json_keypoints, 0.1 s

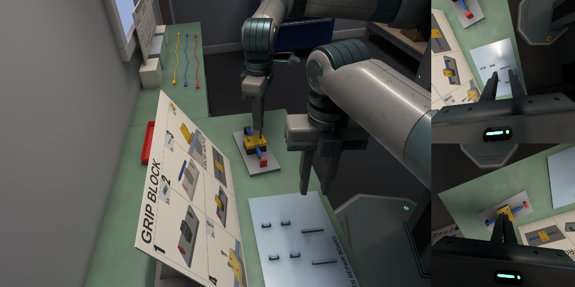R 566 104 100, 0 0 -100, 20 98 0, 3. L 427 362 142, 0 0 -100, -99 -15 0, 30. Base. Camera 498 778 597, 22 -74 -64, -97 -21 -9
{"right": {"points": [566.0, 103.3, 219.7, 564.1, 92.1, 99.6, 568.7, 115.0, 99.7]}, "left": {"points": [426.9, 361.9, 261.6, 402.6, 358.0, 141.5, 452.3, 365.4, 141.7]}, "base": [0.0, 0.0, 0.000]}

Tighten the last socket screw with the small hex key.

{"right": {"points": [565.1, 101.5, 219.6, 561.5, 92.1, 99.6, 569.5, 111.0, 99.7]}, "left": {"points": [426.8, 361.9, 261.6, 402.6, 358.0, 141.5, 452.2, 365.5, 141.8]}}
